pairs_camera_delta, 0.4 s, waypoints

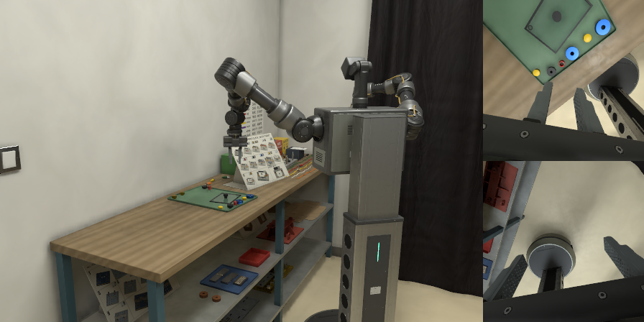R 675 -123 2319, 0 98 20, 98 -4 20, 110. L -30 1 1903, 0 98 21, 100 -2 9, 32. Base. Camera 612, 0 -98 -20

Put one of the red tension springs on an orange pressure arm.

R: position x=-1 y=+0 z=+0 rotation rx=+0.0 ry=+0.0 rz=-0.1 | L: position x=+2 y=+166 z=+22 rotation rx=+0.2 ry=+1.3 rz=+0.0 | base forward=+0 left=+0 turn_left=+0.0
